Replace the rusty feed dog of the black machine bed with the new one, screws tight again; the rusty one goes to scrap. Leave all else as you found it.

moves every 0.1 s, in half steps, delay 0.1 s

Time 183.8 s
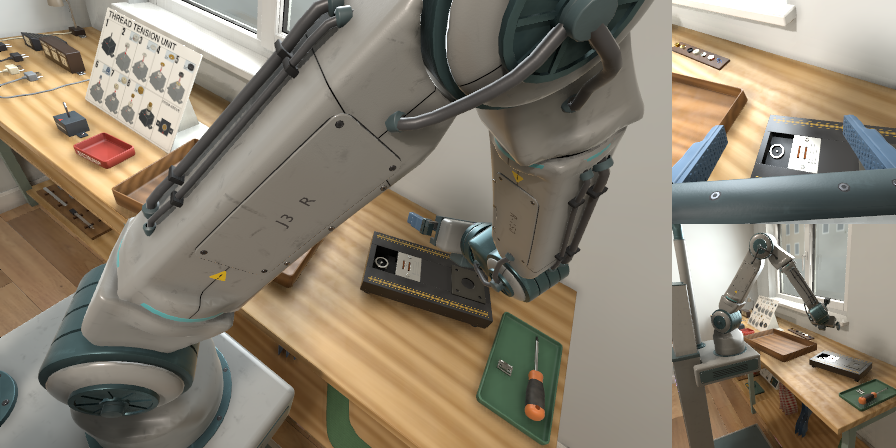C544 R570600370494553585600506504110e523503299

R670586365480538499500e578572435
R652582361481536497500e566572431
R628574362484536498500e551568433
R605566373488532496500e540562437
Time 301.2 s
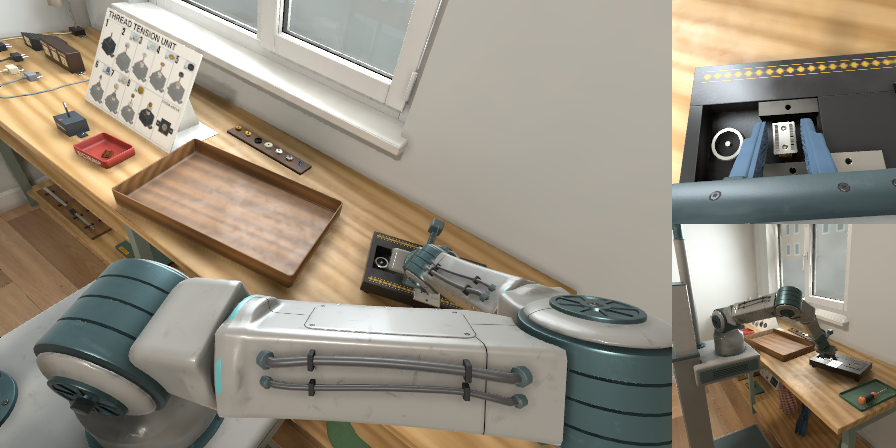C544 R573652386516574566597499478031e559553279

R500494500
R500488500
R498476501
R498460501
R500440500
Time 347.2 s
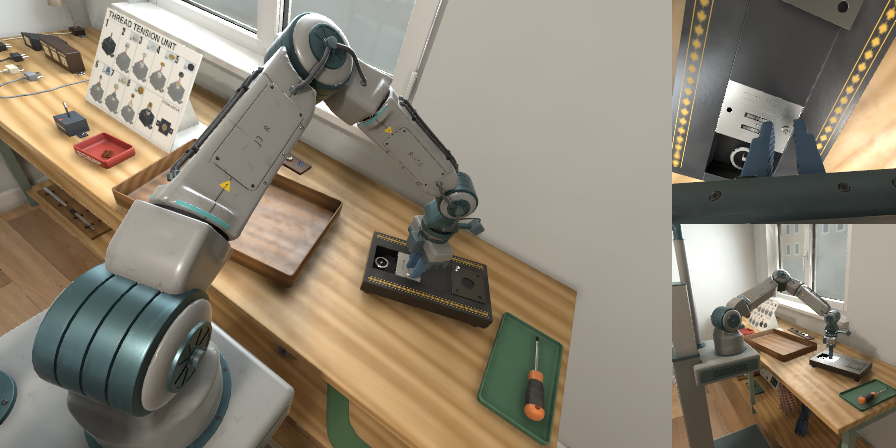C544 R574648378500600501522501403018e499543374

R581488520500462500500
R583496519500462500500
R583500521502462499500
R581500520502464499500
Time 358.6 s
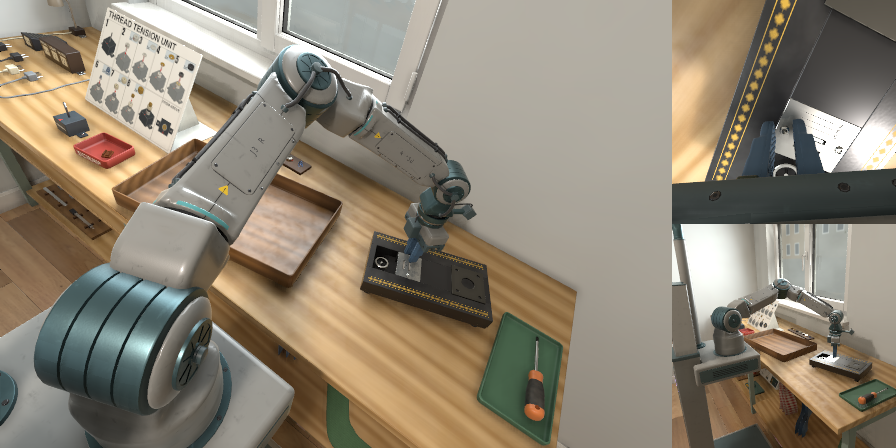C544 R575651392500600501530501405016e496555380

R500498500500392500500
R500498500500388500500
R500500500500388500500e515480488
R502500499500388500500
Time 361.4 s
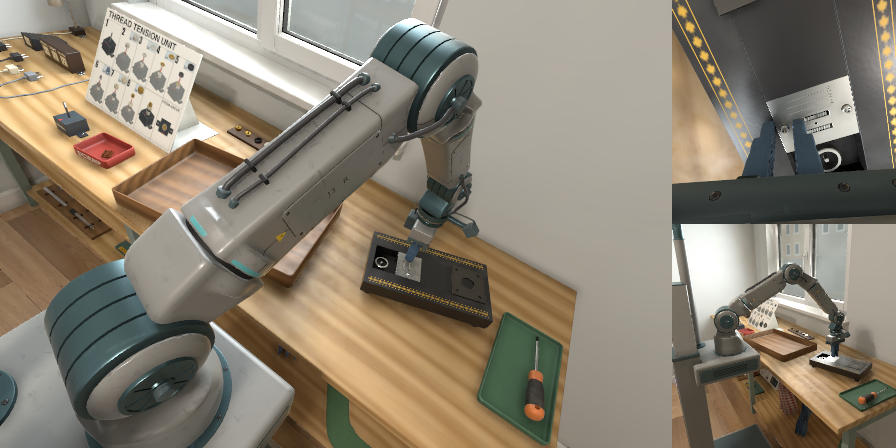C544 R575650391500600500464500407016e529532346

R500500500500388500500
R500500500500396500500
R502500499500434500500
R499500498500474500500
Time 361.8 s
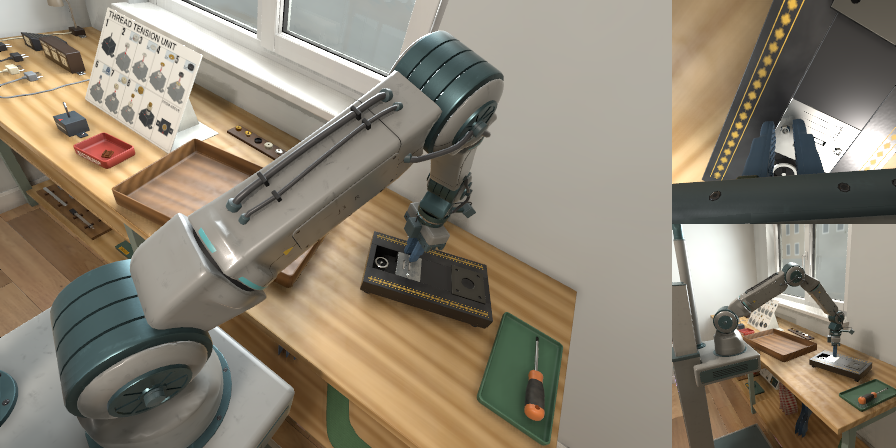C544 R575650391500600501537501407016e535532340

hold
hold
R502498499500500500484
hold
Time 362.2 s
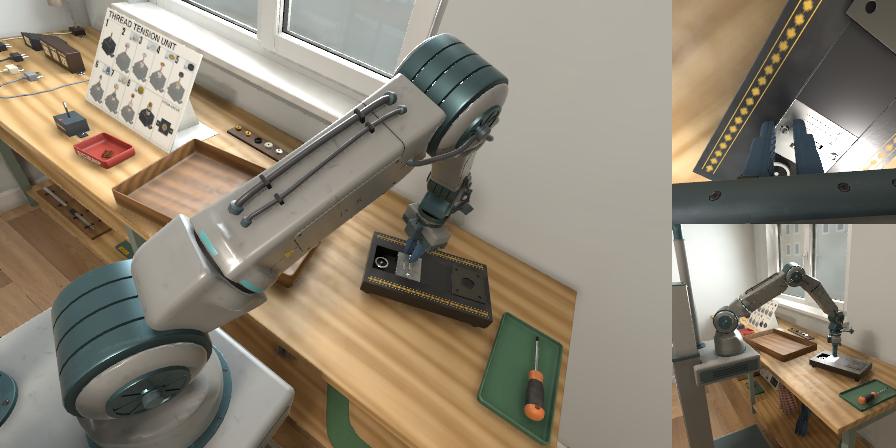C544 R575650391500600501542501409016e535532339

hold
hold
R500500500500508500500
R500500500500546500500
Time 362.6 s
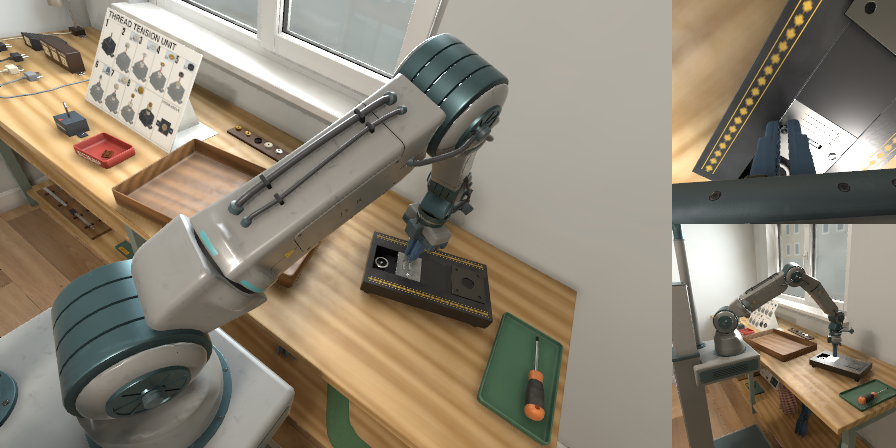C544 R575650391500600501542500409007e535532339

R500500500500586500500
R500500500500606500500
R500500500500610500500
R500500500500612500500
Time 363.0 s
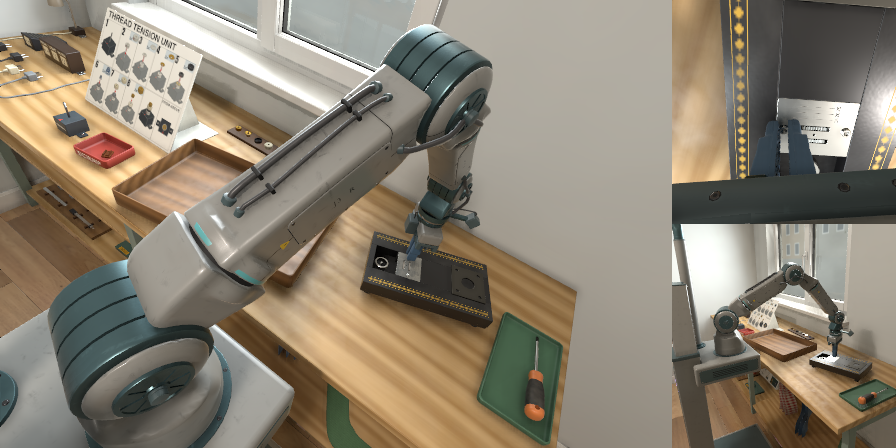C544 R575650391500600501493501400007e532532343

R500500500500612500500e467498537
R500500500500612500500
R500500500500610500500
R500500500500610500500
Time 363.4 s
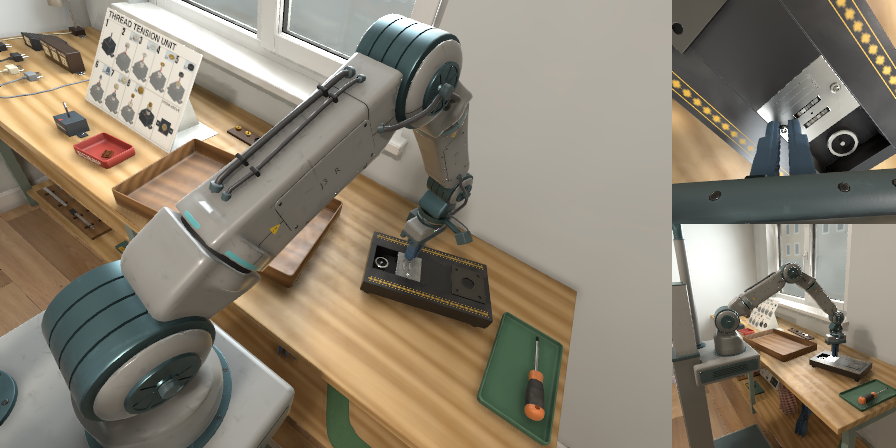C544 R575650391500600501417501444007e526531350

R500500500500612500500
R500500500498612501500
R500500500498612501500
R500500500500610500500
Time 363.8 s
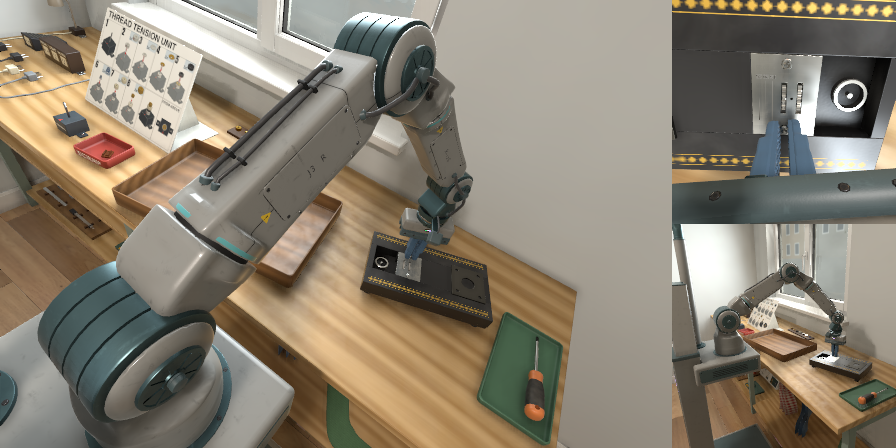C544 R575650391500600501402500520007e521533355

R500500500500612500500
R500500500500612500500e467516532
R500500500500612500500
R500500500499610498500
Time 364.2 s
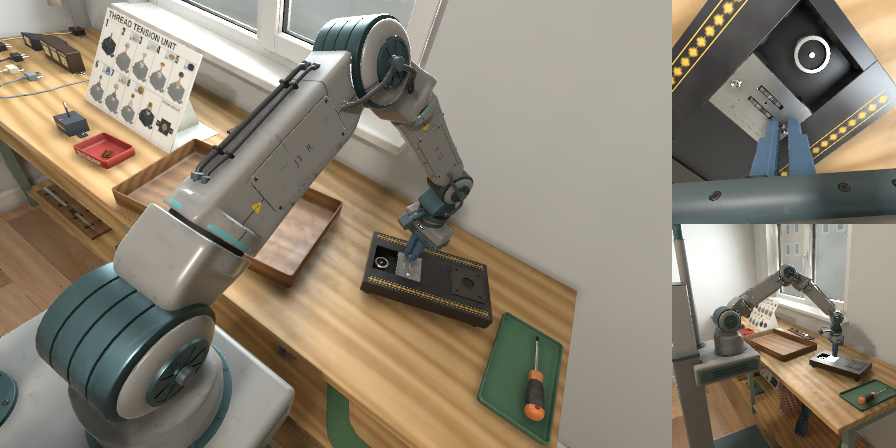C544 R575650391500600501446499584007e515535361

R500500500500610500500
R500500500500612500500
R500500500500612500500
R500500500500612500500
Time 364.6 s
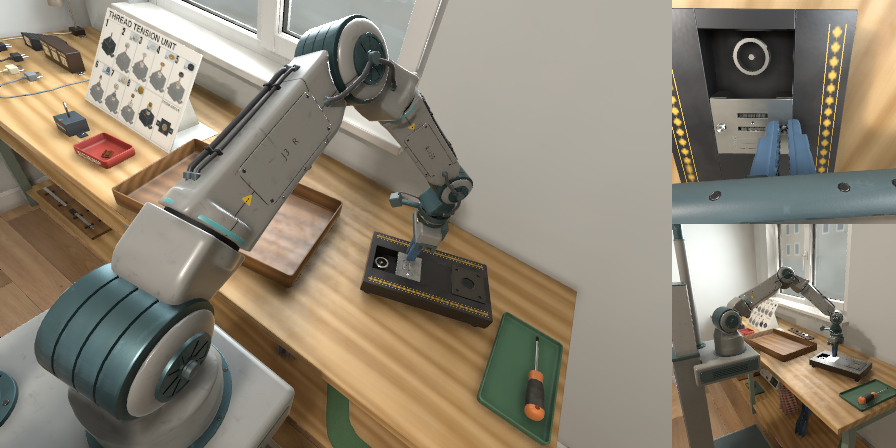C544 R575650391500600501523499597007e510539367

R500500500500610500500e474524527
R500500500499610498500
R500500500499612498500
R500500500500612500500
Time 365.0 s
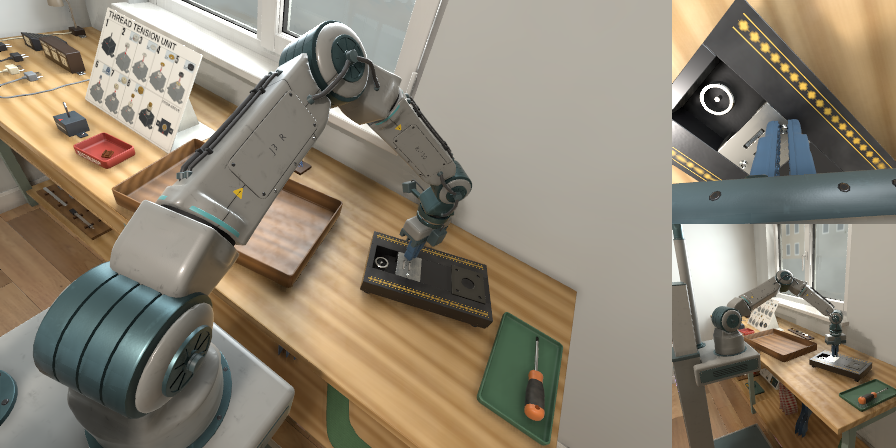C544 R575650391500600501586499552007e504543372

R500500500500612500500
R500500500500612500500
R500500500500612500500e479530519
R500500500500612500500
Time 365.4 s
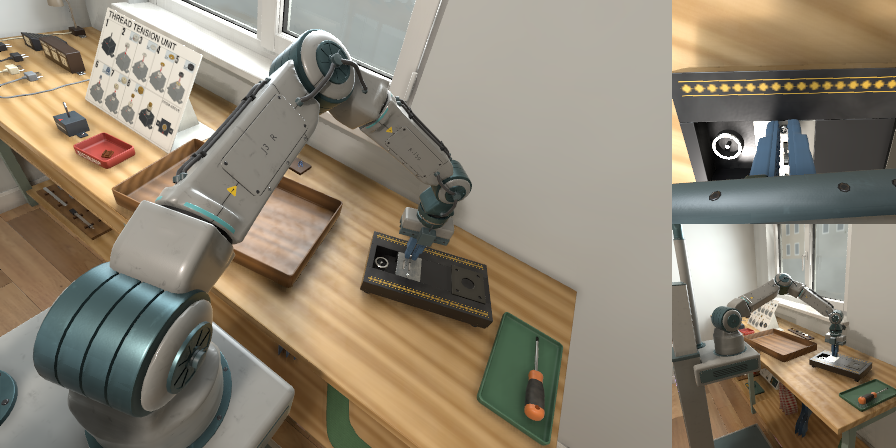C544 R575651392500600501597500474007e501548375

R500500500500610500500
R500500500500610500500
R500500500499604498500
R500500500499568498500
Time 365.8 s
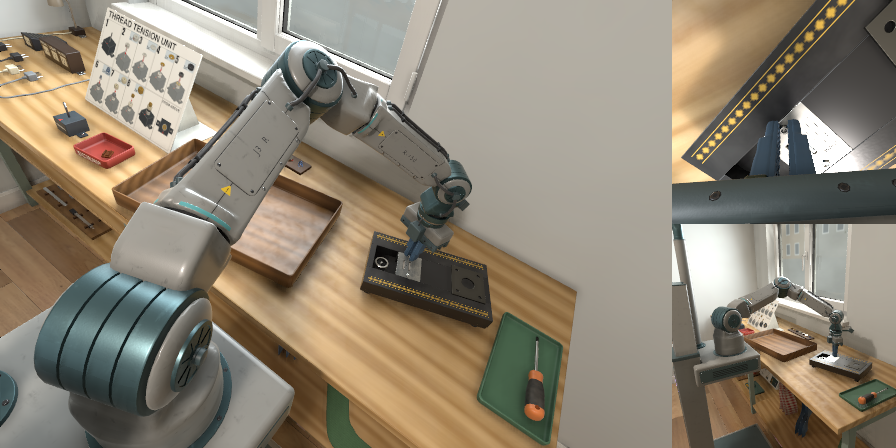C544 R575651392500600501549501413007e498553378

R500500500500528500500
hold
hold
R500500500500498500510
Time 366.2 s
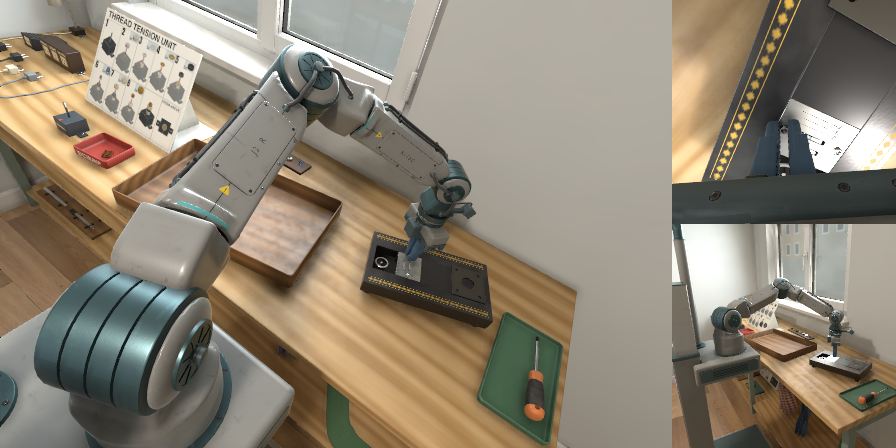C544 R575651392500600501530501405007e497554379

R500500500500500500509
R500500500500500500500
hold
R500500500500492500500
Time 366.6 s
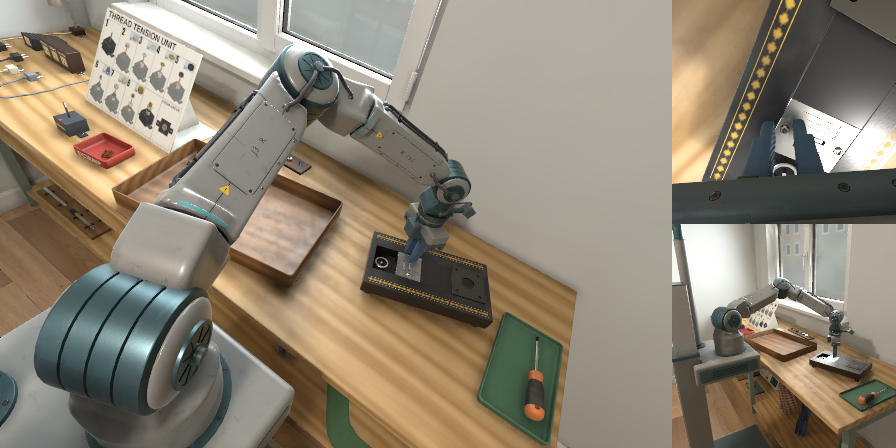C544 R575651392500600501530501405016e497554379

R500500500500456500500e501494497
R500500500500414500500
R500500500500392500500e511480489
R500498500500388500500
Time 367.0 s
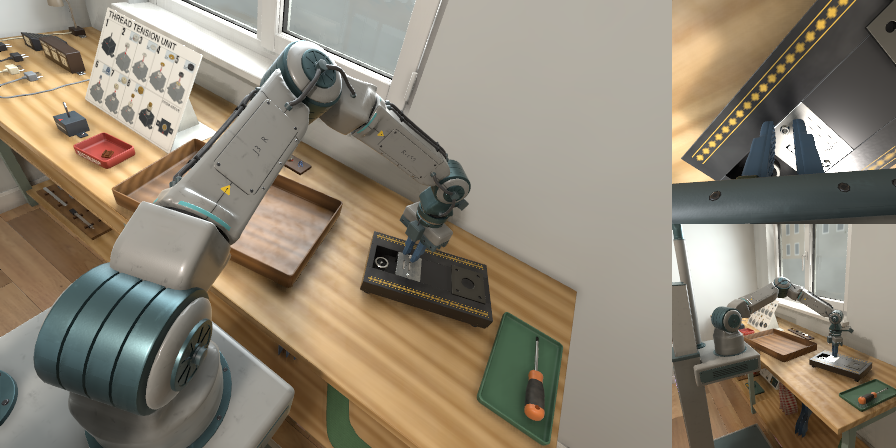C544 R575651392500600501565501424016e497553378

R500500500500388500500
R502498499500388500500e516478485
R499500498500388500500
R500500500500388500500
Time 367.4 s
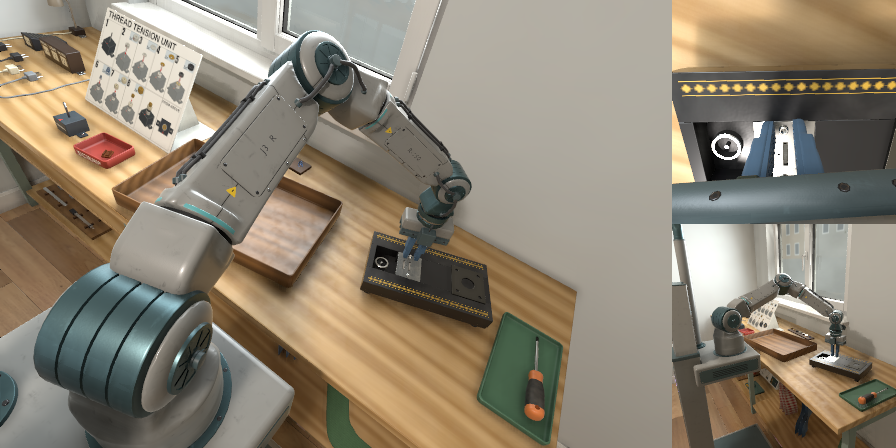C544 R575651392500600501600500494016e501548376

R500500500500388500500
R500498500500388500500e519478482
R500498500500388500500
R500500500500390500500
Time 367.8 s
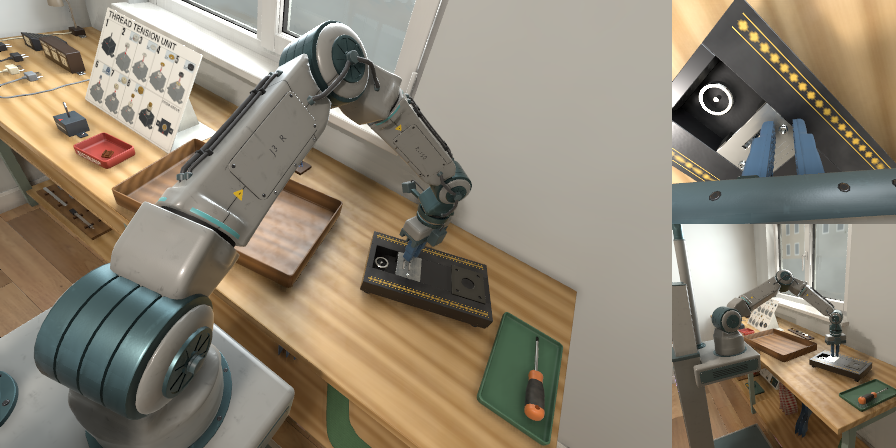C544 R575650392500600501573499568016e504543372

R502500499500390500500
R499500498498388501500
R498500501498388501500e522482479
R500500500500388500500
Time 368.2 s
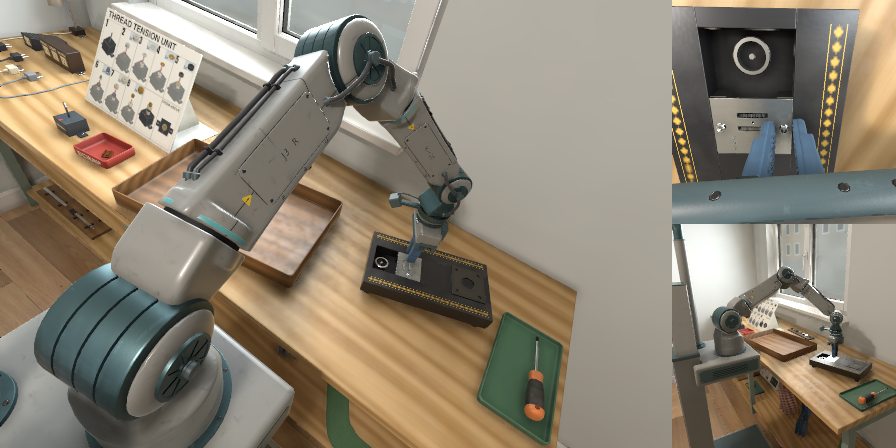C544 R575651391500600501502499600016e510539367

R500500500500388500500
R500498500500388500500
R500498500500388500500e523488476
R500500500500388500500
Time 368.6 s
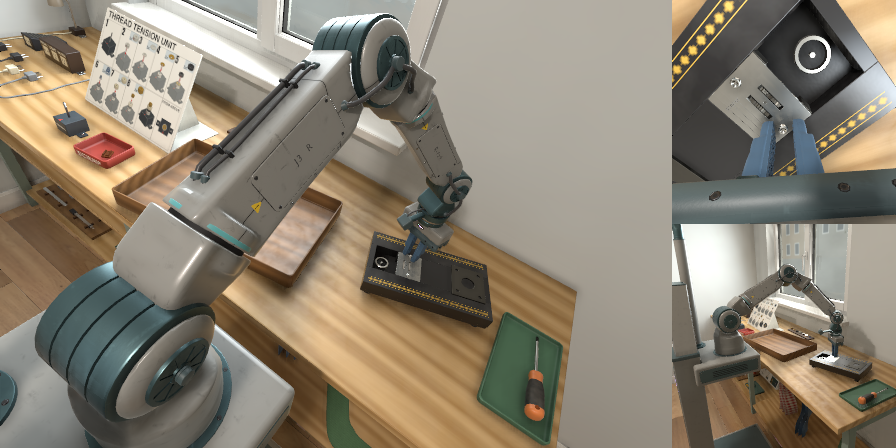C544 R575650392500600501430500571016e515535362

R499500498500388500500
R500500500500390500500
R502500499500390500500
R500500500500388500500
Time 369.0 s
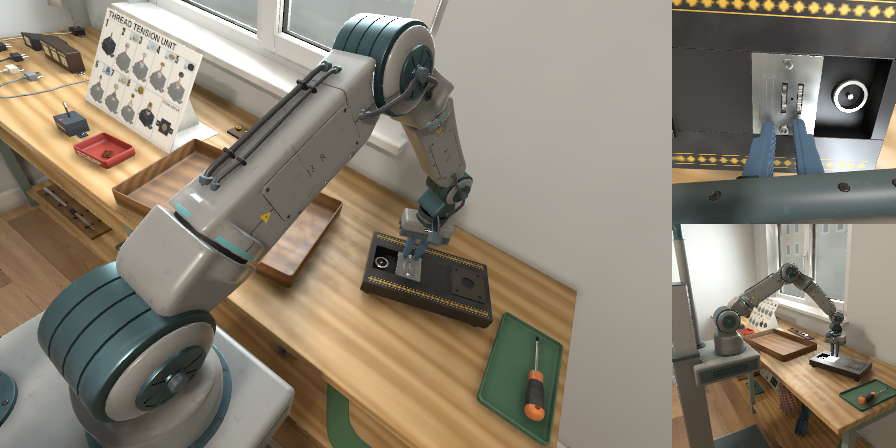C544 R575651392500600501400500499016e520533356

R499498498500388500500
R500498500500388500500e523496476
R500500500500390500500
R500502500500390500500
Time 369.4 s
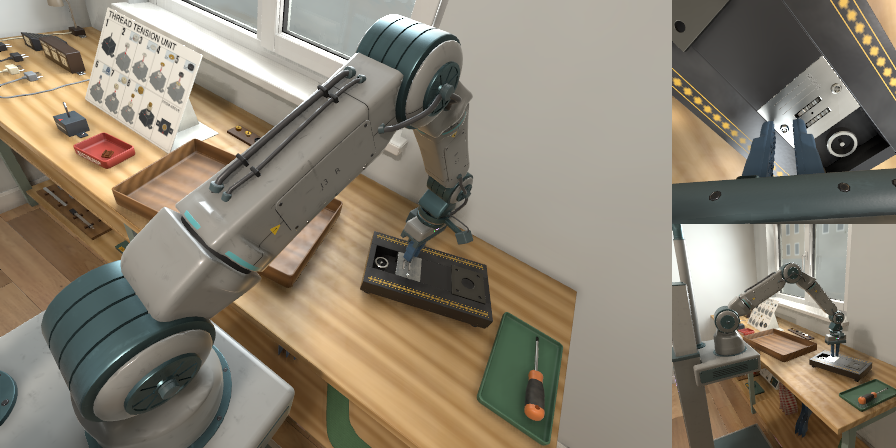C544 R575650391500600501424501435016e526531350

R499500498500388500500
R500500500500388500500
R500500500500388500500
R500500500500396500500
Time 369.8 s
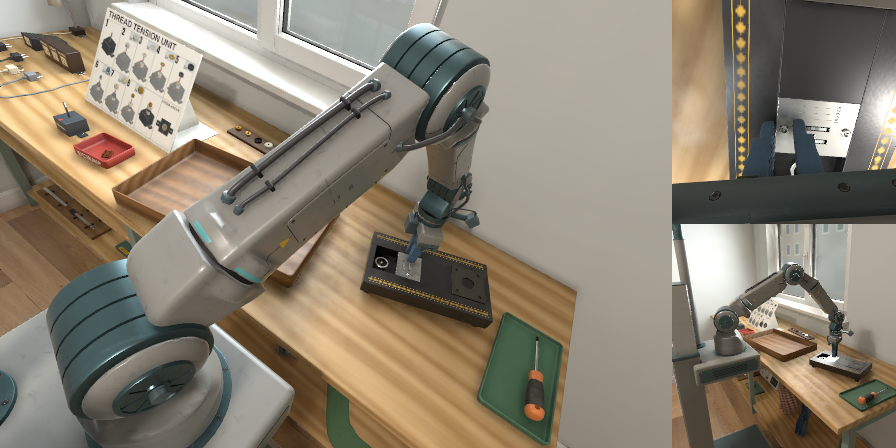C544 R575650391500600500504500400016e532532344

R500498500500434500500
R500500500500474500500
hold
R500500500
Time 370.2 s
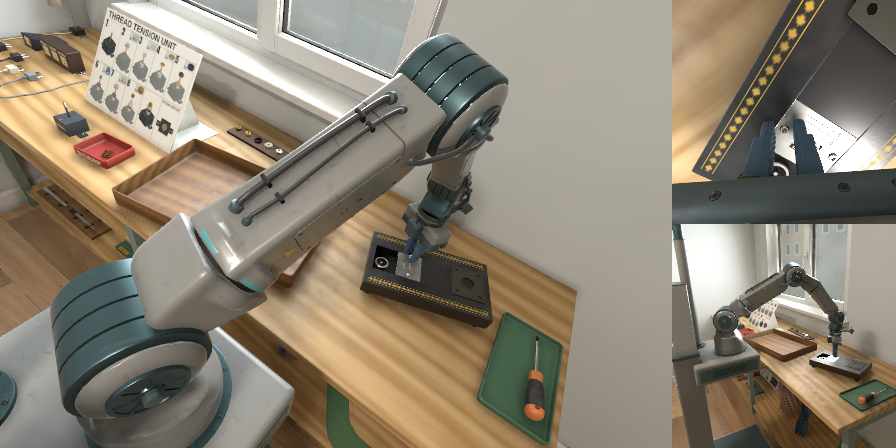C544 R575650391500600500543500410016e535533340

R500500500500502500484
hold
R500500500
hold
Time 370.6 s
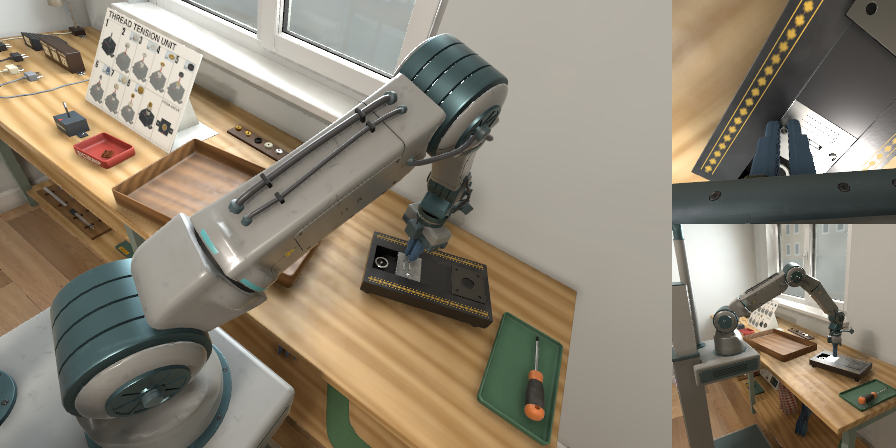C544 R575650391500600500543500410007e535533340

R500500500500508500500
R500500500502544499500
R500500500502584499500e475494525
R500500500500606500500
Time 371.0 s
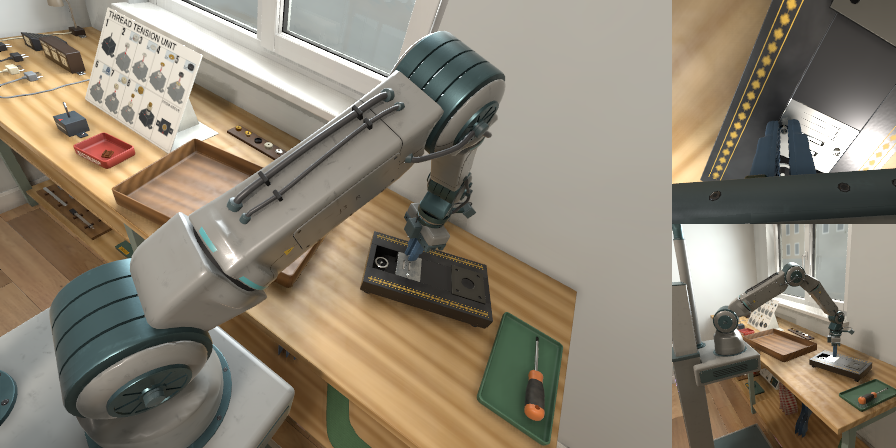C544 R575650391500600501523501403007e535532340

R500500500500612500500
R500500500500612500500
R500500500500612500500
R500500500500610500500
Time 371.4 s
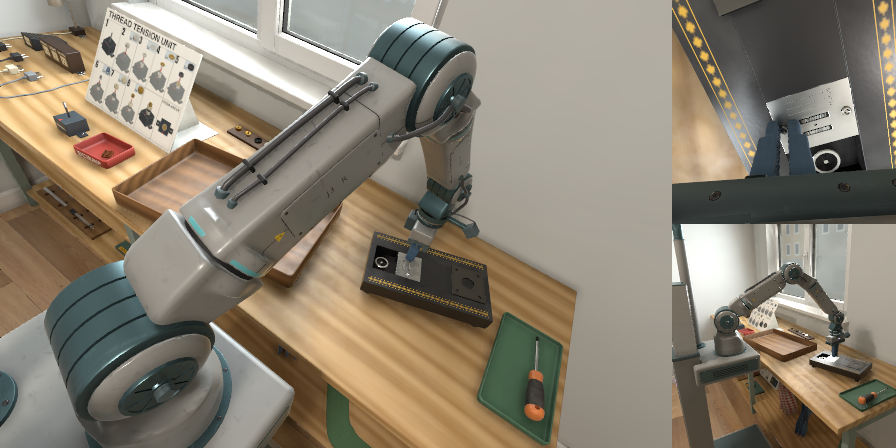C544 R575650391500600501447501415007e529531347

R500500500500610500500
R500500500500612500500e471506535
R500500500500612500500
R500500500500612500500
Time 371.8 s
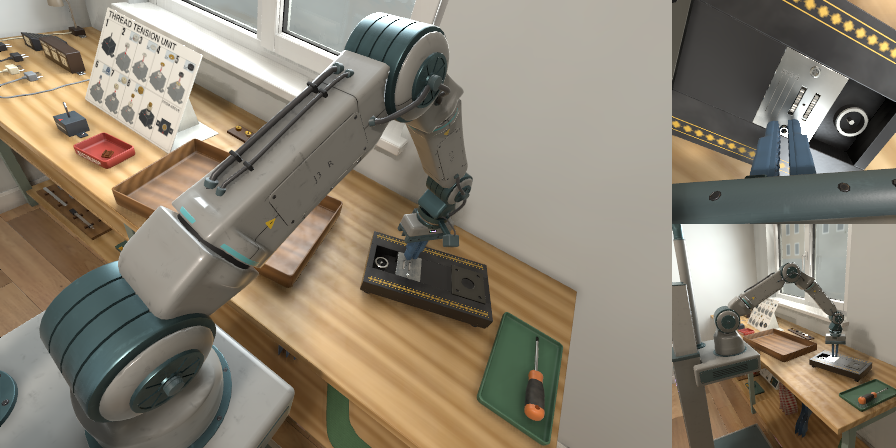C544 R575650391501600501402501480007e523532353

R500500500501610502500
R500500500501610502500
R500500500500612500500e470516533
R500500500500612500500
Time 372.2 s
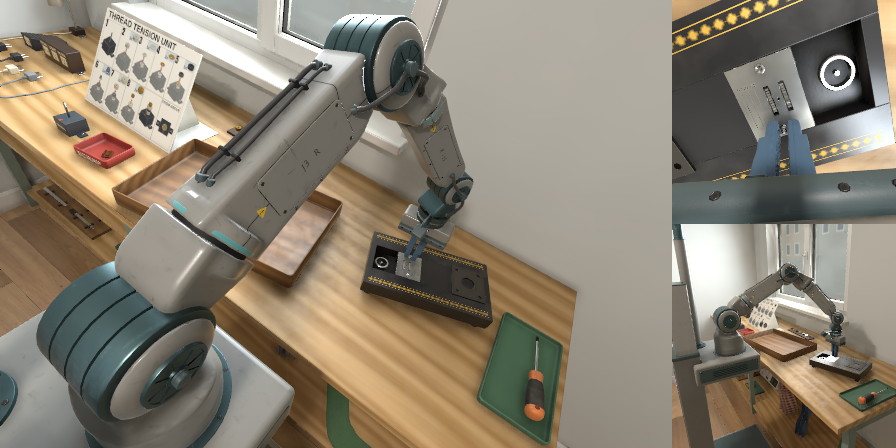C544 R575650391500600501412499547007e518534358

R500500500500612500500
R500500500500610500500
R500500500500610500500
R500500500500612500500
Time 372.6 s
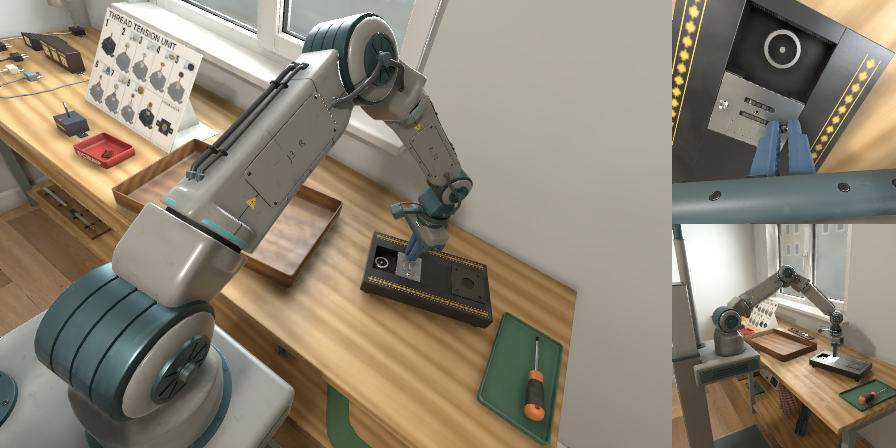C544 R575651391500600501482499598007e512537364

R502500499500612500500
R502500499500612500500e474526527
R502500499500612500500
R500500500500610500500
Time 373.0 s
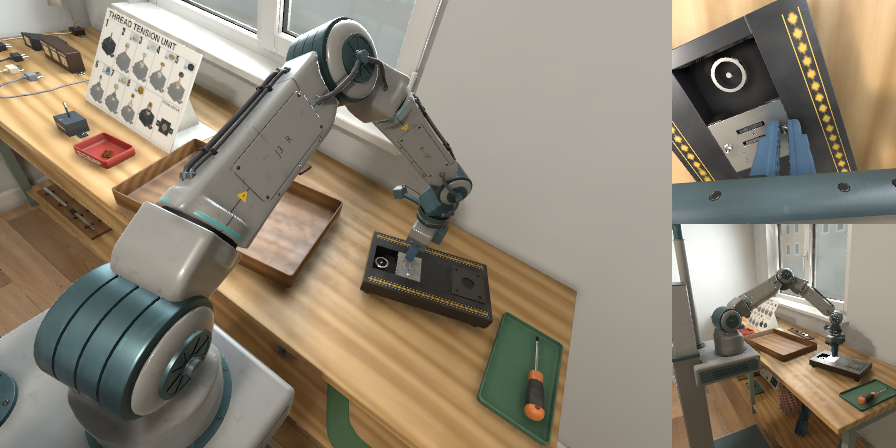C544 R575651392500600501558499581007e507541369

R500500500500610500500
R500500500500612500500
R500500500500612500500e478528521
R500500500500612500500
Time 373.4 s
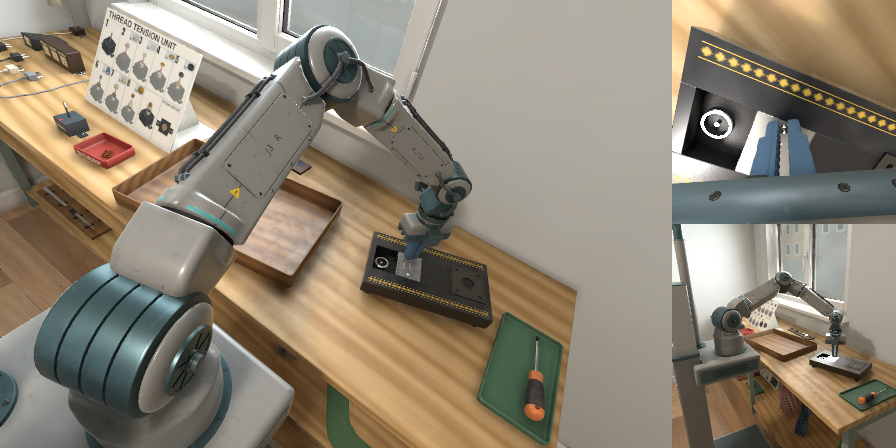C544 R575651392500600501599500515007e503545373

R500500500500612500500
R500500500500612500500
R500500500500612500500
R500500500500612500500e485530517
